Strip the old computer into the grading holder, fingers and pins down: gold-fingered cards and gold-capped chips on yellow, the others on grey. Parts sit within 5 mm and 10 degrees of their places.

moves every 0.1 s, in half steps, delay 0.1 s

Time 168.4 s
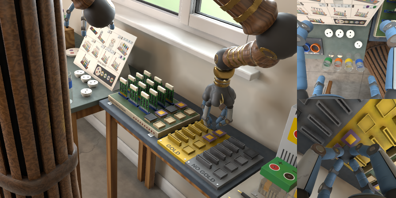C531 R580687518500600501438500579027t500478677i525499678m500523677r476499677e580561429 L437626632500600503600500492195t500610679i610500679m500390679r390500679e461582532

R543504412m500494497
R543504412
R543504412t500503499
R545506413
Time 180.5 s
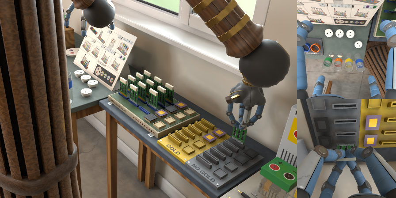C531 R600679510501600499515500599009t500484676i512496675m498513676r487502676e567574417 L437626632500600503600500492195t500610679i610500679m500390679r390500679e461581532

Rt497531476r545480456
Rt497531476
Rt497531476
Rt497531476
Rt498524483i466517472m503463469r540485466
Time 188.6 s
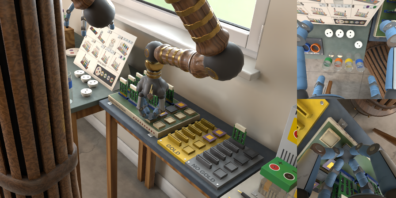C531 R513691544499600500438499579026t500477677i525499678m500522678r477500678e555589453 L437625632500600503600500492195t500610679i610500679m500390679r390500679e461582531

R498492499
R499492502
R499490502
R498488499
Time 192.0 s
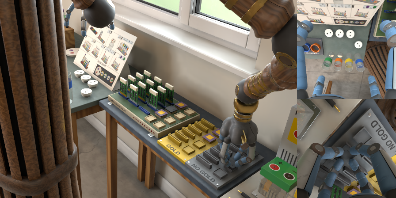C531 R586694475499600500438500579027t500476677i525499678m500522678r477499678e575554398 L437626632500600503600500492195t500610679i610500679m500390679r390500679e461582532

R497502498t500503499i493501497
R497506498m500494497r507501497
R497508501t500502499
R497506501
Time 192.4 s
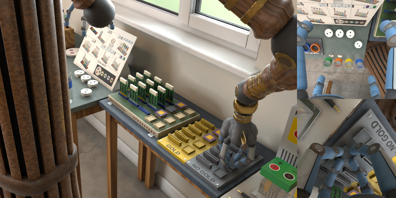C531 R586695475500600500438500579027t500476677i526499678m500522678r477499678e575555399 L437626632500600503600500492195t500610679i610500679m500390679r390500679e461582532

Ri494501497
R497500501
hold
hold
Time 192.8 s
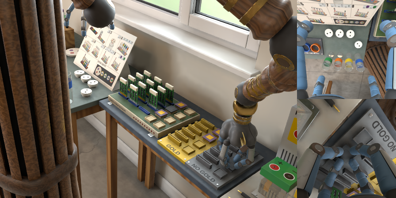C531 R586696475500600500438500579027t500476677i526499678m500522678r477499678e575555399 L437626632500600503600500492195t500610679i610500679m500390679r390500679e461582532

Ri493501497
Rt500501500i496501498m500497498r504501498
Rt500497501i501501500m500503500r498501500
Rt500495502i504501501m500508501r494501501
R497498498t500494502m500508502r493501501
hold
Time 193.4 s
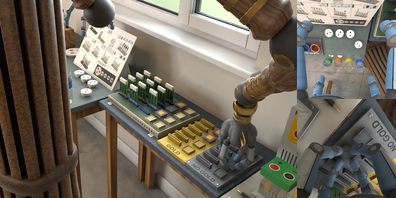C531 R585696475500600500438500579037t500472679i528500678m500528678r472500679e575555399 L437626632500600503600500492195t500610679i610500679m500390679r390500679e461582532

R497494501t500502500i498500500m500498500r502500500
R494476506t500503499i497500499m500496499r504500499
R487460513t500506498i493500497m500492497r509500497
R469458537500506500500t500501500i501500500m501500500r501500500
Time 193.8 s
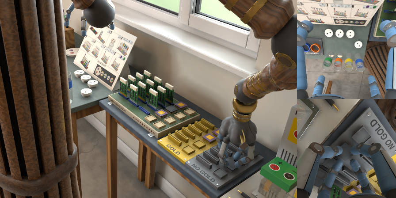C531 R584692477500600500438500579032t500474678i526500677m500525678r475500678e576553398 L437626632500600503600500492195t500610679i610500679m500390679r390500679e461582532

R449466563500512500500t500502499i497500499m500497499r503500499
R438472577500514500500t500499501i502500502m500502502r498500502
R435476582500516500500t500501500i499500500m500499500r501500500
R434476584500518500500t500504499i495500498m500495498r505500498
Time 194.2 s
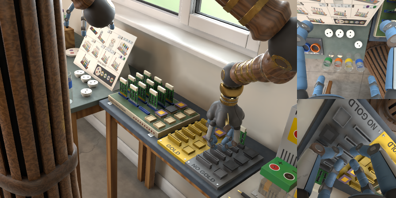C531 R574686491500600500446499584031t500475678i525500678m500525678r476500678e576556402 L437626632500600503600500492195t500610679i610500679m500390679r390500679e461582532

R432476583500520500500t500500501i500500501m500501501r499500501
R433476581500522500500t500498501r497500501
R433474581501524498500
R433474581501524498500
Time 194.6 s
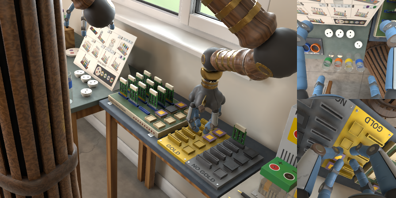C531 R560680509499600500460500592031t500475679i525500679m500525679r475500678e573566413 L437626632500600503600500492195t500610679i610500679m500390679r390500679e461582532

R435476582500524500500m500501500
R432476583500524500500
R432476583501524498500
R433476581501524498500
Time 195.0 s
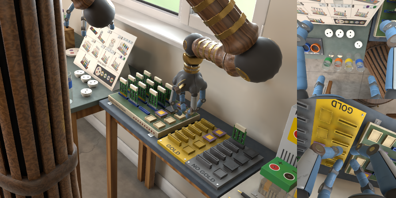C531 R545675528500600500478500598032t500474679i525500679m500526679r474500679e568577428 L437626632500600503600500492195t500610679i610500679m500390679r390500679e461582532

R435476582500524500500
R435476582500522500500
R433476581501520498500e464526583
R433480581503520499500e465520586
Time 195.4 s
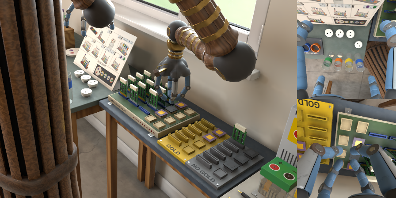C531 R529669549500600499499501600033t500474679i525500679m500526679r474500679e558587450 L437626632500600504600500492195t500610679i610500679m500390679r390500679e461582531

R433488581503518499500
R441506572501514498500
R452522557503512499500
R471536534503508499500
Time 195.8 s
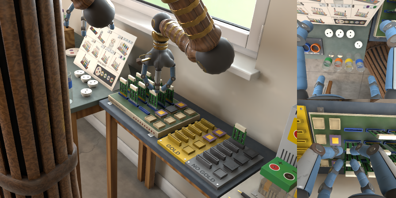C531 R518670564500600499510501600033t500474679i525500679m500526679r474500679e551590464 L437626632500600503600500492195t500610679i610500679m500390679r390500679e461582531

R491540511
R500526500
hold
hold
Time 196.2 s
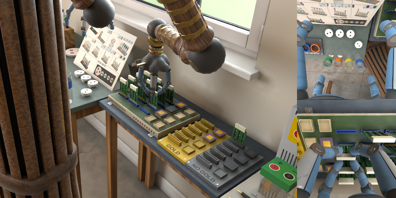C531 R515676567500600499512501599033t500474679i525500679m500526679r474500679e546592469 L437626632500600503600500492195t500610679i610500679m500390679r390500679e461582531

hold
R498498499t500503500i497500500m500497500r502500500
Rt500505500i495500500m500495500r505500500
Rt500505500i495500500m500495500
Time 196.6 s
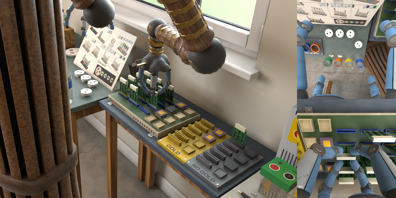C531 R515676567500600500512500599028t500477679i523500679m500524679r476500679e546592468 L437626632500600503600500492195t500610679i610500679m500390679r390500679e461582531

Rt500505500i494500500m500494500r505500500
Rt500505500i494500500m500494500r505500500
Rt500501500i499500500m500494500r505500500
Rt500499499i500500499m500498499r505500500
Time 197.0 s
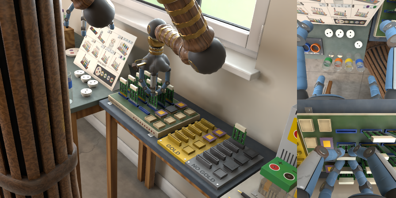C531 R515676567500600500512500599019t500481680i519500680m500519680r481500679e546592468 L437626632500600503600500492195t500610679i610500679m500390679r390500679e461582531

Rt500509495i487500493m500488493r511500494
Rt500524486i465501478m500468478r530500479
Rt500530481i458501469m501462471r537499471
Rt500529480i461503470m503462470r536497471
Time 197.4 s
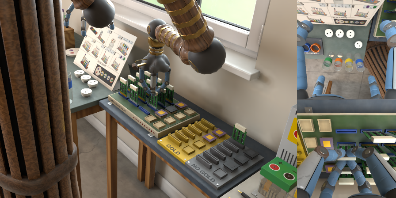C531 R515677567500600500512500599012t500484678i513497677m498514677r486502677e546592468 L437626632500600503600500492195t500610679i610500679m500390679r390500679e461582531

R500488500t500531478i461505467m504458465r540496466
R500480500t500533474i458505462m504455459r543495461
R498472499t500534473i456506460m504453457r545494458
R502470497m504453457e514490504
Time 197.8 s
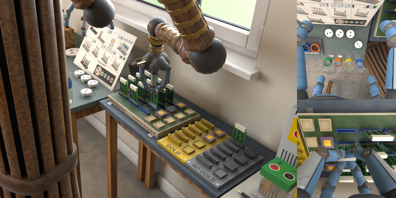C531 R515673567500600500512500599009t500486677i512496676m498514677r486504676e547592468 L437626632500600503600500492195t500610679i610500679m500390679r390500679e461582531

R515470486t500529479i461507468m504458465r540492466e520490491
R532472470t500524483i468508475m505464472r534492473e524492472
R551484453t500524484i469509477m505465474r533491475e527492451
R570496441t500526482i466509474m505463471r535491472e529492436
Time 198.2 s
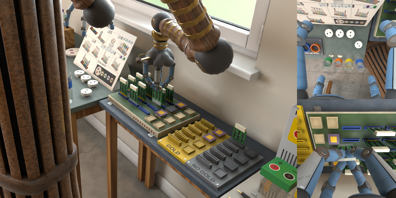C531 R523668561500600500512500599009t500485677i512496676m498514677r486503676e552590461 L437626632500600503600500492195t500610679i610500679m500390679r390500679e461582531

R577500434i467510474r535490472e529490431
R577500434t499528480i464510471m505461468r538490469e528486433
R578502435498502499500t499531476i460510465m505457462r541490463e527482435
R577502437t499531477i460511466m505457463r541490464e525480438
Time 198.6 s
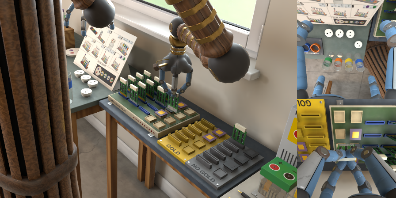C531 R538668548500600501512499599009t500485677i512496676m498514677r486503676e557588448 L437625631500600503600500492195t500610679i610500679m500390679r390500679e461582531

R576502436499502502500t499526482i467512474m506463471r535488472e522478439
R576502436t499524484i469512476m506465473r533488474
R576500436498502499500t499524483i469513476r533487473
R576500436t499525483
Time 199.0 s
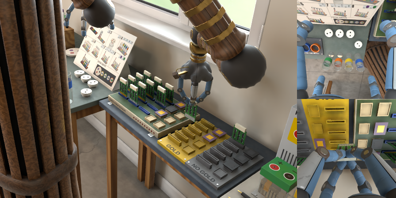C531 R556669534500600501513500599010t500485677i512496676m498514677r486503676e562583432 L437626632500600503600500492195t500610679i610500679m500390679r390500679e461581531

R578500435
R576500436t499525483i469514476m507465473r534486473
R576500436500502500500
R576500436e513472454
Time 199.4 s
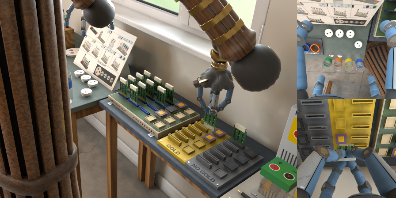C531 R575670517500600500515500599010t500485677i512496677m498514677r486503677e565577416 L437626632500600503600500492195t500610679i610500679m500390679r390500679e461581532

R575502437t499525483i469516476r534485473e514472462
R568504440e509478468
R548514459t499525483m508465473r534484473
R529524475
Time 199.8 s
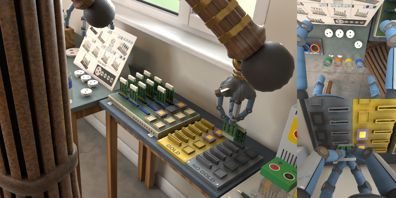C531 R591672505500600500515500599010t500485677i512497677m498514677r486503677e566572407 L437625631500600503600500492195t500610679i610500679m500390679r390500679e461582532

R508516491t499527482i467517474m508462470r536483470
R499502497t499525483i469518476m509464472r534483472
Rt499525483r534482472
Rt499525483i469519476
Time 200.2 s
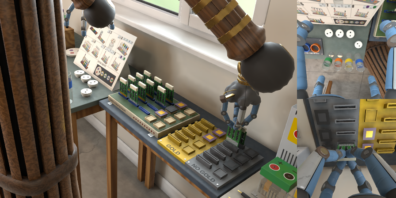C531 R592674504500600500515500599010t500485677i512497677m498514677r486503677e566572407 L437626632500600503600500492195t500610679i610500679m500390679r390500679e461582532

Rt498525483
R497502501498502499500t498525483r534481472
R496504502t498525483i469520476
R496508502497500501500t498525482
R497514501t498525482m510465472r534480471
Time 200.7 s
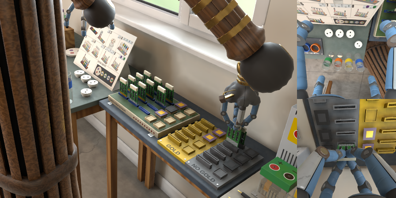C531 R592675504500600499516501599010t500485677i512497677m498514677r486502677e566573408 L437626631500600503600500492195t500610679i610500679m500390679r390500679e461582532

R497518498t498525482i469521475
R497518498501500498500t498525482
R498516499t498525482
R498512499t498525482m511464472
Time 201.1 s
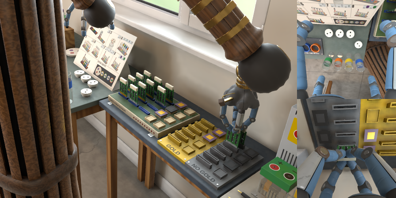C531 R592680504500600499516501599010t500485677i512497677m498514677r486502677e565575410 L437626632500600503600500492195t500610679i610500679m500390679r390500679e461582532

Rt498525482
R496500500t498525482
Rt498525482
Rt498529479i465522470m511460467r538480466
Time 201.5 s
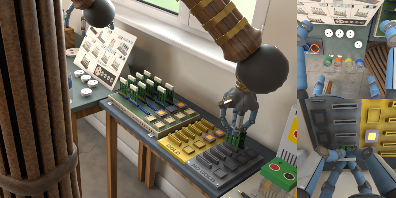C531 R592681504500600499515501599010t500485677i512497677m498514677r486502677e565575410 L437626632500600503600500492195t500610679i610500679m500390679r390500679e461582532

Rt498524484i468515475m504466474r534486472
Rt499508495i489504494m504488493r512496493
Rt500499500i501500500m500501500r499500500
Rt500499500
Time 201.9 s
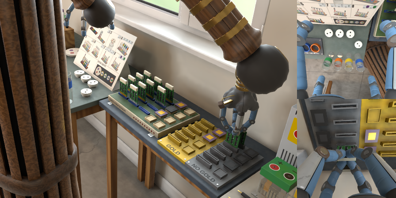C531 R592681504500600499515501599011t500484677i513496677m497515677r485503677e565575410 L437626632500600503600500492195t500610679i610500679m500390679r390500679e461582532

Rt500499500i502501500m501502500r499499500
Rt500498500i502501500m501502500r499499500
Rt500495500i508502501m502506500r495498500
Rt500493500i510504501m503507500r493497500
